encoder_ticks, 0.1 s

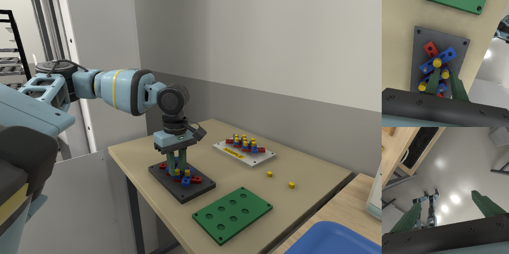R joints 11 126 38 100 -52 99 -150, 415 -379 296, 0 0 -100, 0 -100 0, 110. L joints 88 114 -65 125 98 -82 -41, 276 524 54, 0 0 -100, -81 -58 1, 24. Torso joints 406. Base. Camera 317 -4 388, 0 93 -36, 100 -1 -2
2173,3486,2479,3183,1456,3178,342,110,3046,3343,1304,3476,3166,1116,1583,24,406,0,0,2048

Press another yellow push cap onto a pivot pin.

2172,3486,2479,3183,1456,3178,342,110,3048,3344,1312,3475,3172,1108,1582,30,406,0,0,2048
